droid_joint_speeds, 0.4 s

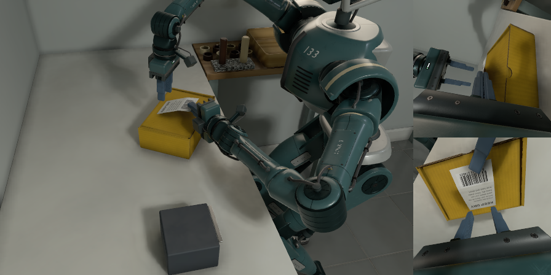R joints 123 7 -123 77 -53 74 80, 507 -29 135, 5 -3 -100, 42 91 -1, 40. L joints 72 57 -94 126 125 6 -139, 429 21 112, 42 -90 -10, -12 6 -99, 0. Torso joints 255. Base. Camera 508 917 718, -11 -77 -62, -99 11 3

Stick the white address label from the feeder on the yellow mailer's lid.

[-0.12, -0.01, -0.08, 0.08, -0.10, -0.18, 0.07, 0.64, -0.14, -0.01, 0.03, -0.03, -0.09, -0.02, 0.03, 1.00, 0.000, 0.000, 0.000, 0.000]
